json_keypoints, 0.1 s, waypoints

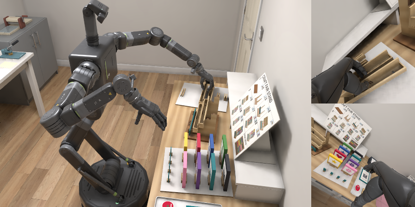R 376 -429 362, 0 0 -100, 100 1 0, 96, tips 15 -12 123, 21 106 124, 4 106 125, -13 107 122, -28 104 102. L 618 363 70, 0 -1 -100, -99 12 0, 16, tips 15 -32 124, 24 -62 126, 6 -62 126, -10 -41 66, -21 -39 60. Base. Camera 563 -1367 1128, -14 81 -57, 99 16 -1
{"right": {"points": [375.6, -429.1, 481.8, 317.6, -429.2, 361.8, 433.6, -428.5, 361.8], "thumb": [15.0, -12.1, 123.0], "index": [21.1, 105.7, 124.2], "middle": [4.0, 106.4, 125.3], "ring": [-12.5, 106.8, 121.6], "little": [-28.1, 104.4, 102.2]}, "left": {"points": [618.0, 363.9, 189.8, 600.3, 365.4, 69.8, 635.8, 361.0, 69.9], "thumb": [15.0, -31.7, 124.2], "index": [23.5, -62.5, 125.6], "middle": [6.2, -62.4, 125.6], "ring": [-9.8, -40.7, 66.3], "little": [-21.2, -38.9, 59.6]}, "base": [0.0, 0.0, 0.000]}

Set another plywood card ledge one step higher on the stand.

{"right": {"points": [375.2, -429.5, 481.8, 317.7, -429.7, 361.5, 433.7, -428.8, 362.0], "thumb": [14.9, -12.0, 123.1], "index": [21.1, 105.6, 124.3], "middle": [3.9, 106.3, 125.3], "ring": [-12.6, 106.7, 121.6], "little": [-28.2, 104.3, 102.2]}, "left": {"points": [617.7, 365.0, 179.8, 599.8, 366.6, 59.8, 635.9, 362.2, 59.9], "thumb": [15.0, -31.6, 124.2], "index": [22.9, -62.7, 125.7], "middle": [6.2, -62.8, 125.6], "ring": [-9.9, -40.7, 65.7], "little": [-21.4, -39.4, 59.2]}, "base": [-0.1, 0.1, 0.000]}
